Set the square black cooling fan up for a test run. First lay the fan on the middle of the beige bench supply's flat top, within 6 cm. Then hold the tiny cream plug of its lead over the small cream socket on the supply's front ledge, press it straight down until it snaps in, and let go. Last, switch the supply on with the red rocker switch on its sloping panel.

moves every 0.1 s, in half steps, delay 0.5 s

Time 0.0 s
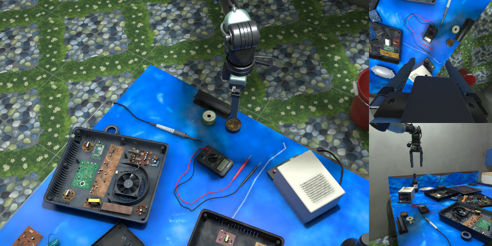C557 R532726412501600499521501598080e523667488

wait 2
R495498496498498499500
R489496489497494501500
R483492484496490500500e502500494
R477488478493486501500e504504495
R470486473490482503500e502502494
R463484468488478502500e500500494
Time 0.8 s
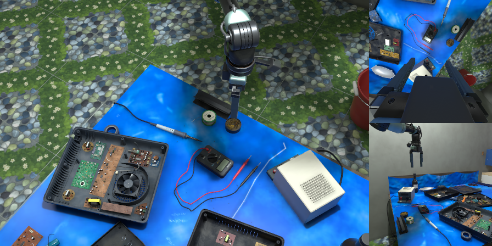C557 R532726412501600499521501598080e523667488

R458482466488474504500e501500492
R452478463485472505500e502500490
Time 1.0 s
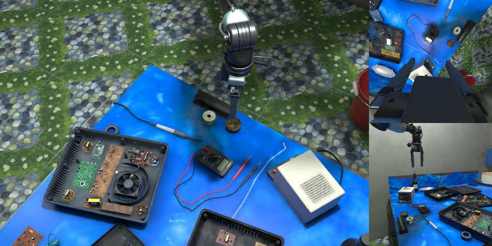C557 R531725411501600498518502598080e523666487

R446476463484470507500e502500490
R440474463484466508500e503500488
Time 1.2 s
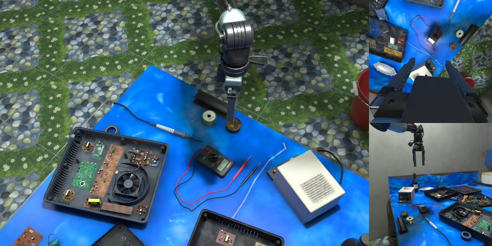C557 R528724408500600494512505599080e523666487

R436472466483464510500e503500488
R433472469484464513500e504502489
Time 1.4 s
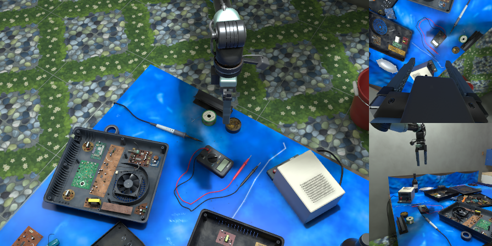C557 R523722404500599490503510599080e523666486

R431474472483464515500e504502489
R429476478484462517500e504502491
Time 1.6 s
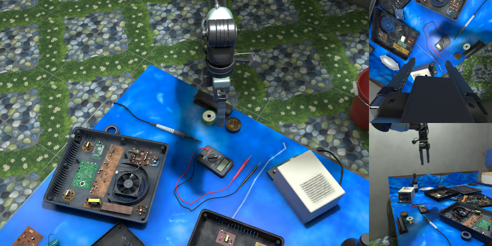C557 R518719400500599484492516598080e523666485

R428476482485462520500e504502489
R430480487485462520500e504502489
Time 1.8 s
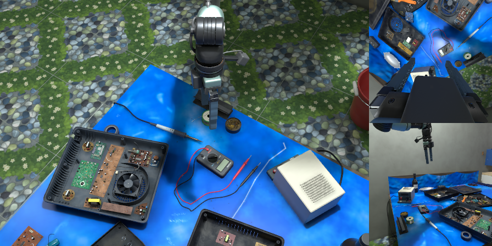C557 R511716396499598478478521595080e524666483

R432484492487462521500e506502491
R434488499489464522500e506502491
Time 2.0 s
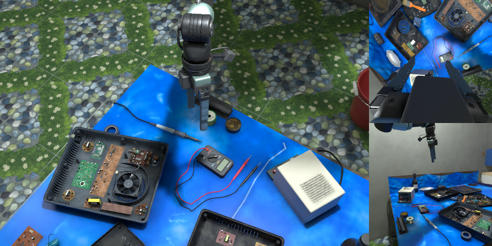C557 R503713392498596472464526590080e524666482

R438492503489466522500e506502491
R443498507491468522500e505504493
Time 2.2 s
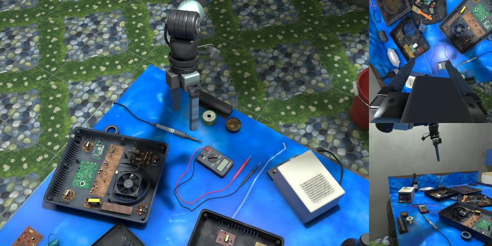C557 R495710390497594466449528582080e524666481

R447502509493470523500e505504493
R452504511494472521500e505502493
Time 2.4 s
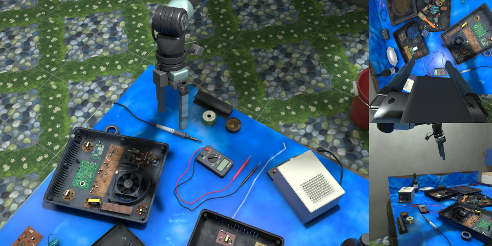C557 R487708389495592460436528572080e525666479

R459506511494474519500e505502493
R462508513497476518500e505502493
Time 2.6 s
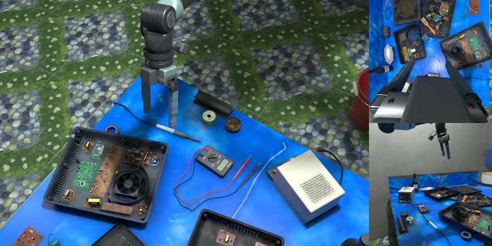C557 R480707389494589456425525561080e525666478

R469510513498480516500e504504495
R473510513498482514500e505502498
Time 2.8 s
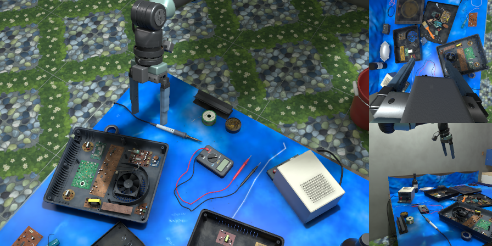C557 R474707390492587452416521551080e526667478

R480510511497484512500e505502498
R485510509498488510500e505502498
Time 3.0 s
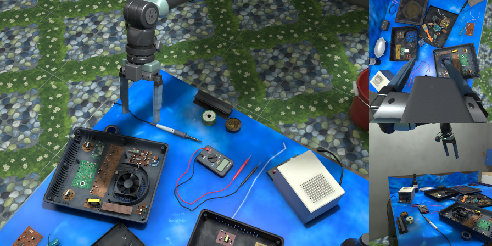C557 R469707391491585449410515541080e526667477

R489508506499492508500e503502499
R492504503500496506500e502502501
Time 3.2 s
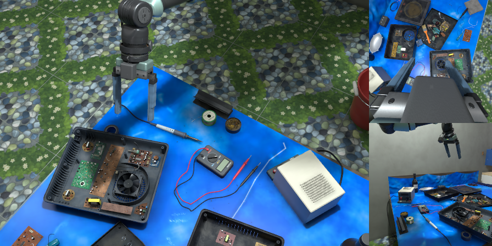C557 R465708392490584447406510533080e526667476

R497502503501498503500
hold
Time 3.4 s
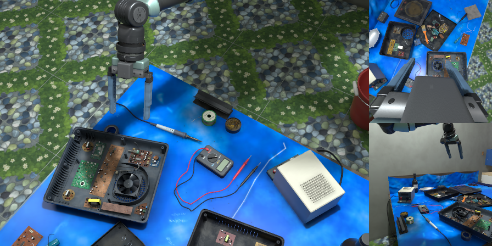C557 R462710393489583445404505526080e527667476

hold
hold
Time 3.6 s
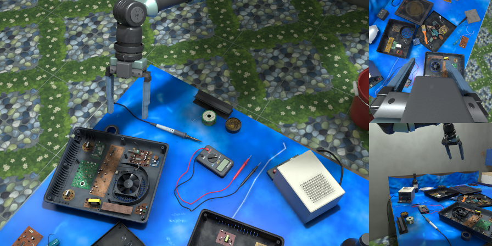C557 R461711394489582444402502522080e527667475

R500502500
R500510500e501512498
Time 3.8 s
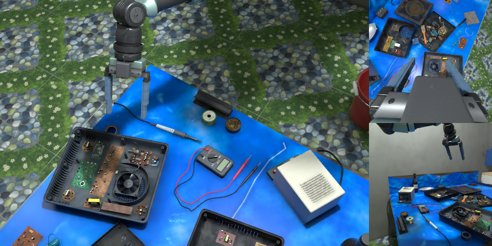C557 R460711395488582444402500521080e528667475

R500518500e501522498
R501526498e500528500
R499532497e500532500
R500538500e500538500
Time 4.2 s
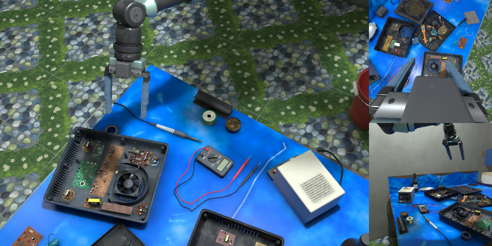C557 R460711395488582444402500521080e527667475

R500544500e502542501
R500552500e502544501
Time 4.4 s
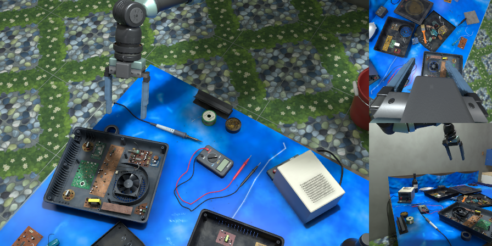C557 R460712395488582444402500521080e527668475

R500550500e502544501
R500546500e502542501
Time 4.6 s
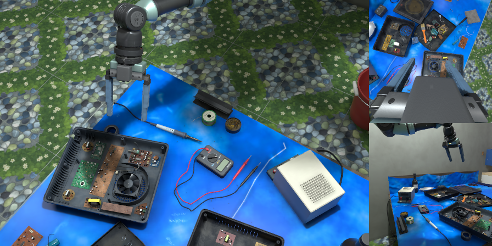C557 R460715395488582444402500521080e527671475

R500542500e500540500
R500540500e500540500
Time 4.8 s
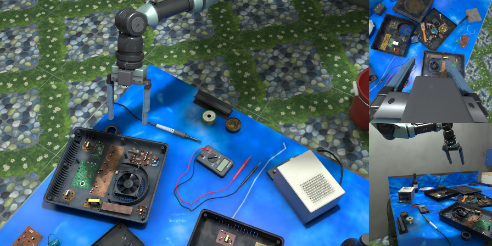C557 R460719395488582444402500521080e527675475

R500536500e500540500
R500538500e500540500
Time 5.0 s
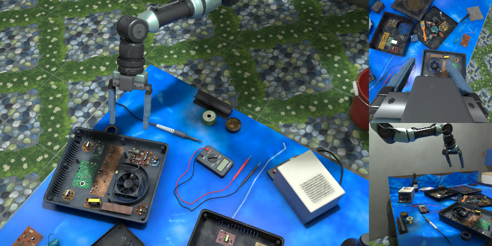C557 R460725395488582444402500521080e528680475

R500538500e500540500
R500540500e500540500
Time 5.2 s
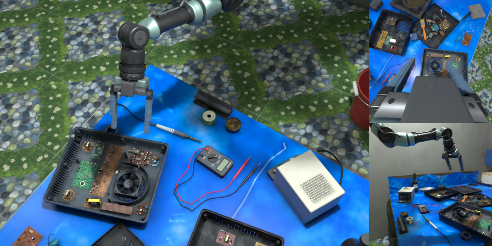C557 R460731395488582444402500521080e528685475

R500540500e500540500
R500538500e500540500
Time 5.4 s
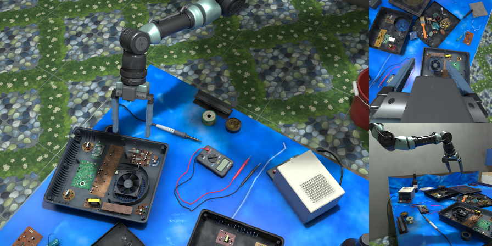C557 R460735395488582444402500521080e528690475

R500540500e500540500
R500540500e500540500
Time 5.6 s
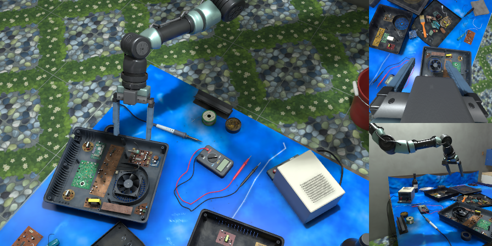C557 R460739395488582444402500521080e528694475

R500542500e500540500
R500540500e500540500
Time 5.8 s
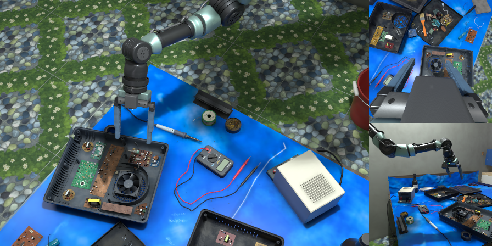C557 R460744395488582444402500521080e528699475

R500538500e500540500
R500538500e500540500
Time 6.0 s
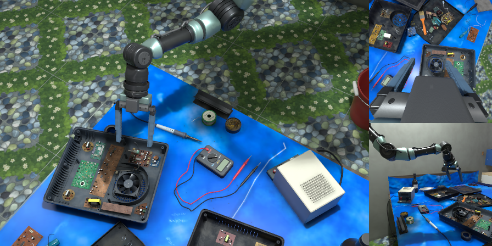C557 R460748395488582444402500521080e528703475

R500540500e500540500
R500538500e500540500
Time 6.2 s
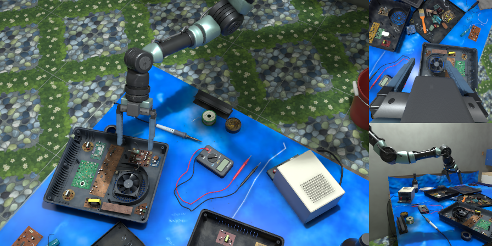C557 R460753395488582444402500521080e528708475

R500542500e500540500
R500542500e500540500
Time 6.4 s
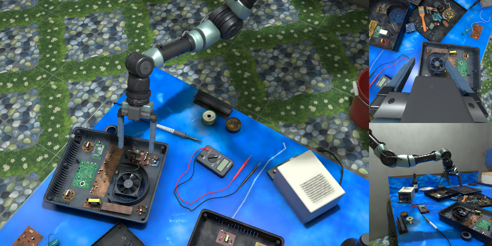C557 R460758395488582444402500521080e528712475

R500538500e500540500
R500538500e500540500
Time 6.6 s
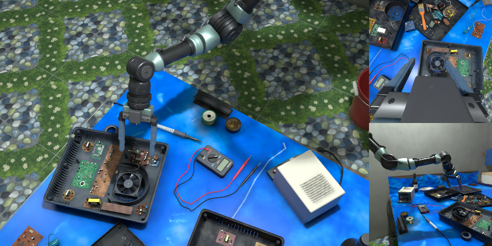C557 R460762395488582444402500521080e528717475

R500540500e500540500
R500540500e500540500
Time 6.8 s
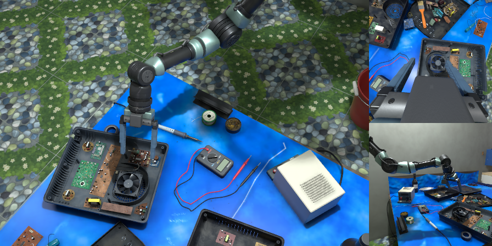C557 R460766395488582444402500521080e528721475

R500540500e500540500
R500538500e500540500
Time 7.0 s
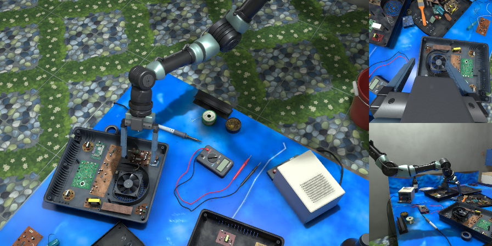C557 R460771395488582444402500521080e528726475

R500532500e500540500
R500524500e497536501
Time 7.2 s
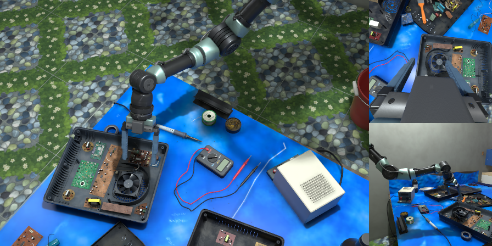C557 R460775395488582444402500521080e528730475

R500516500e499524502
R500510500e500510500
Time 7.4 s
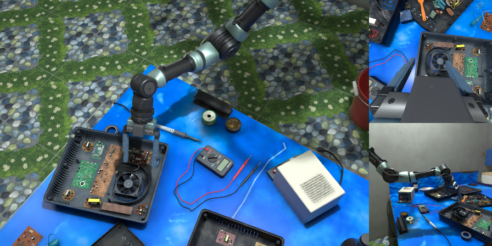C557 R460780395488582444402500521080e528735475

hold
hold
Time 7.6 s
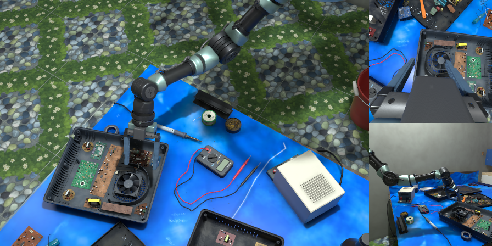C557 R460784395488582444402500521080e528739475

hold
R498508499500500500460
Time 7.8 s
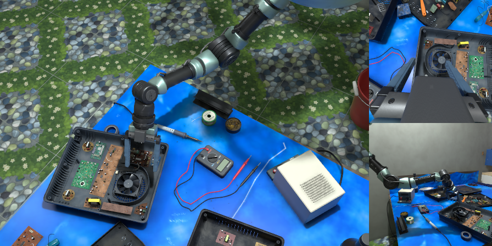C557 R460787395488582444402500521080e527743475

R495516496500500500460
R495524491500500500460
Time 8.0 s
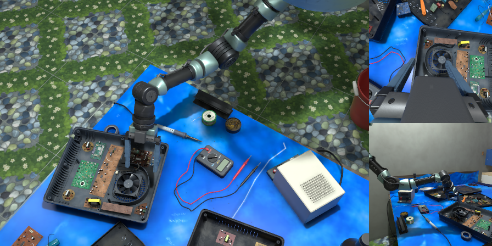C557 R460788395488582444402500521080e527745475

R493530491500500500460
R493532491500500500467
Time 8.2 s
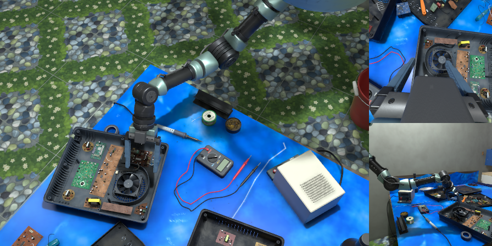C557 R460788395488582444402500521080e527745475

R493532491
R494530489
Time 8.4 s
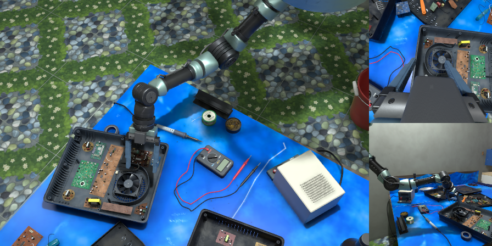C557 R460789395488582444402500521069e527745475

R494530489
R493530491499502502500
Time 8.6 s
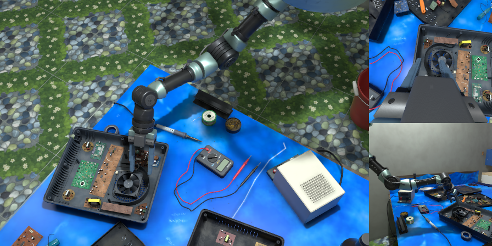C557 R459792393488582444402500520040e527744474

R493530491
R497528492
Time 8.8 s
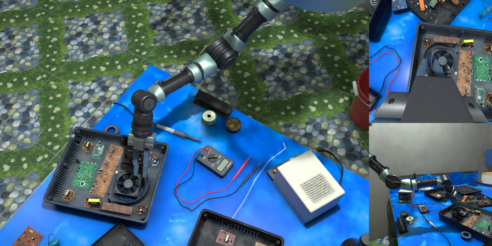C557 R458796392488582444402500520014e526743473

R498524495
R499520497
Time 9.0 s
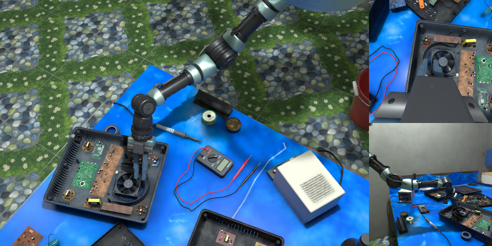C557 R458799391489582444402500520014e526741472

R499514497
hold
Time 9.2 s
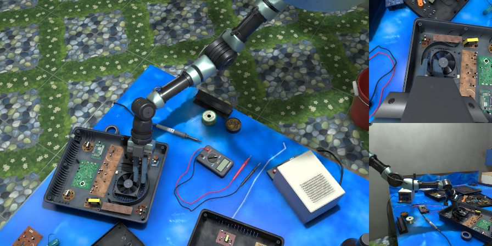C557 R457803390488582444402500521014e525740470

R500502500
R499502502501500498486
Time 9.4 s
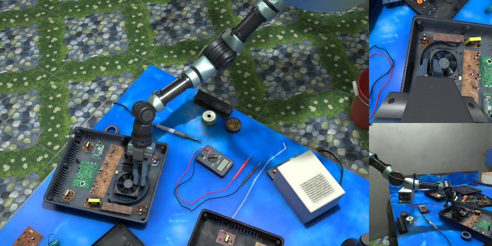C557 R456805389488582444402500521014e524739469

hold
R500502500500500500500
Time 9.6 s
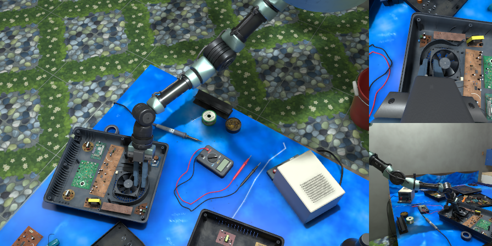C557 R456808389487582444402500521014e524738467

hold
hold
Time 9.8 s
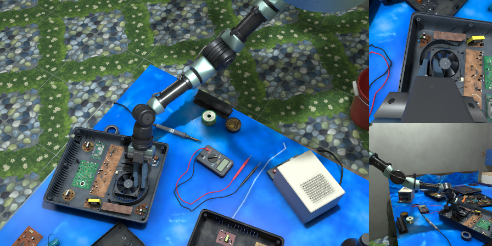C557 R456808389487582444402500521014e524737467

hold
R500496500
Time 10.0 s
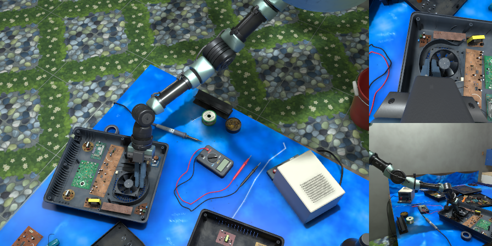C557 R456808389488582444402500521004e523736467

R500484500e502486501
R500466500e500468500
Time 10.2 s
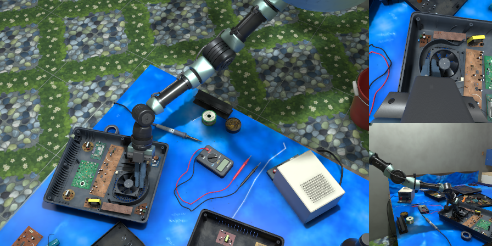C557 R456808389488582444402500521004e523736467

R500452500e501462503
R500450500e502464505
R500456500e501464503
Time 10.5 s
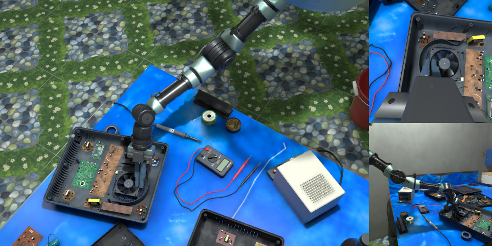C557 R456808389488582444402500521004e523736467

R500462500e500462500
R501462498e500462500
